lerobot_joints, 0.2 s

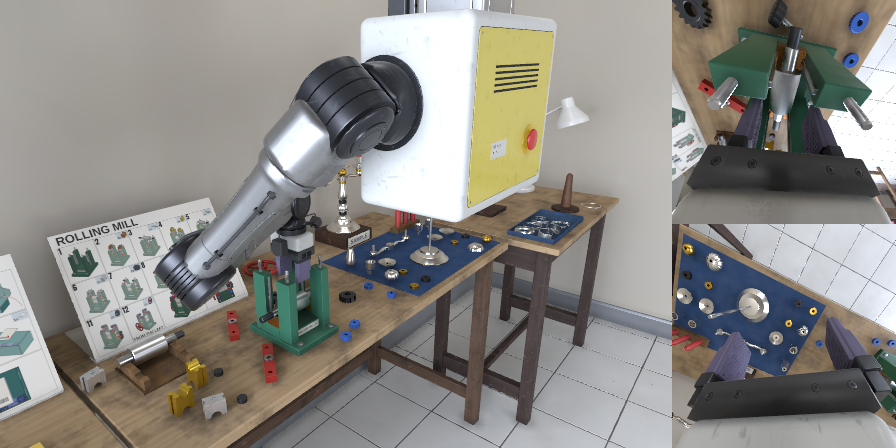R joints -42 121 12 125 96 -71 11, 327 -422 320, -31 -21 -93, -57 82 0, 94. L joints 41 20 -72 107 45 -99 165, 390 27 156, 1 -1 -100, -100 0 -1, 50. Torso joints 487. Base. Camera -376 710 625, 64 -70 -32, -74 -67 -2
{"right_j1.pos": -42.1, "right_j2.pos": 120.8, "right_j3.pos": 11.7, "right_j4.pos": 124.9, "right_j5.pos": 96.5, "right_j6.pos": -71.0, "right_j7.pos": 11.5, "right_grip.pos": 100, "left_j1.pos": 41.1, "left_j2.pos": 20.3, "left_j3.pos": -72.1, "left_j4.pos": 106.8, "left_j5.pos": 45.3, "left_j6.pos": -98.7, "left_j7.pos": 165.2, "left_grip.pos": 53, "t1.pos": 487.2, "forward.pos": 0.0, "left.pos": 0.0, "turn_left.pos": 0.0}

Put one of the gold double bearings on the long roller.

{"right_j1.pos": -42.0, "right_j2.pos": 120.8, "right_j3.pos": 11.7, "right_j4.pos": 125.0, "right_j5.pos": 96.5, "right_j6.pos": -71.1, "right_j7.pos": 11.5, "right_grip.pos": 100, "left_j1.pos": 43.5, "left_j2.pos": 20.7, "left_j3.pos": -70.4, "left_j4.pos": 110.4, "left_j5.pos": 49.0, "left_j6.pos": -103.0, "left_j7.pos": 164.7, "left_grip.pos": 53, "t1.pos": 486.8, "forward.pos": 0.0, "left.pos": 0.1, "turn_left.pos": 0.0}
